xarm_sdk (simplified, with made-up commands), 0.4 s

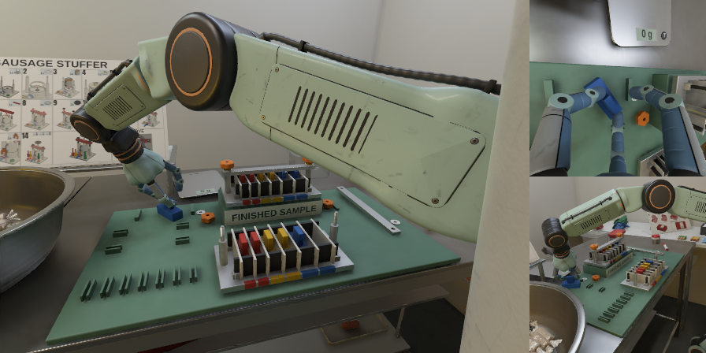R 625 250 929, 25 -47 -85, -57 -78 26, 41, tips 0 -29 146, 24 14 146, -24 14 146. Base. Camera -62 267 1225, 86 -36 -35, -38 -92 2
arm.set_servo_cartesian([624.7, 249.8, 929.2, 162.8, -27.2, -27.8])
arm.set_gripper_position(243)
arm.move_thumb(0.0, -28.7, 146.2)
arm.move_index(24.4, 13.8, 146.4)
arm.move_middle(-24.4, 14.1, 146.3)
base.move(0.0, 0.0, 0.0)

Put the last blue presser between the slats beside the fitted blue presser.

arm.set_servo_cartesian([624.7, 250.0, 929.3, 162.8, -27.2, -27.8])
arm.set_gripper_position(192)
arm.move_thumb(0.0, -24.7, 146.2)
arm.move_index(20.0, 11.5, 145.4)
arm.move_middle(-20.4, 12.1, 146.3)
base.move(-0.1, -0.2, 0.0)
